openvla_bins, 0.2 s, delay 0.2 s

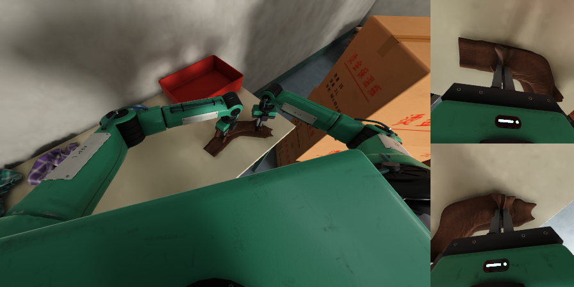R 241 -109 805, 0 49 87, 100 8 -5, 6. L 47 -58 743, -7 44 89, 64 -67 38, 4. Base. Head -14 60. Camera 683, 0 -49 -87

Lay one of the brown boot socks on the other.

125 136 128 128 128 128 17 125 134 126 128 128 128 3 128 128 128 128 128
